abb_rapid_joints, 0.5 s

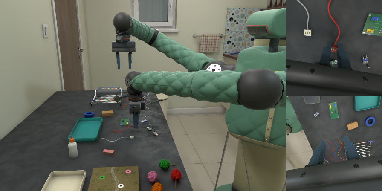R joints 37 114 -16 123 119 -98 -20, 441 -581 279, 0 0 -100, 69 -72 0, 43. L joints 100 -16 -95 86 -80 83 -133, 518 -445 33, 0 0 -100, -81 -59 0, 15. Torso joints 464. Camera 1230 168 464, -75 -60 -30, -62 78 -1
T_ROB_R: MoveAbsJ [37.1,114.0,-15.8,122.6,118.6,-98.4,-20.1], vmax, fine, tool0;
T_ROB_R: g_MoveTo 42.8;
T_ROB_L: MoveAbsJ [100.5,-16.2,-95.1,85.9,-79.6,82.6,-133.1], vmax, fine, tool0;
T_ROB_L: g_MoveTo 15.4;
Set_torso [463.9];

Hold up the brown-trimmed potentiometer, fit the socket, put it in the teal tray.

T_ROB_R: MoveAbsJ [28.3,108.1,-8.6,129.6,114.9,-94.9,-17.3], vmax, fine, tool0;
T_ROB_L: MoveAbsJ [101.1,-7.9,-89.2,90.1,-76.7,80.6,-130.6], vmax, fine, tool0;
T_ROB_L: g_MoveTo 0.0;
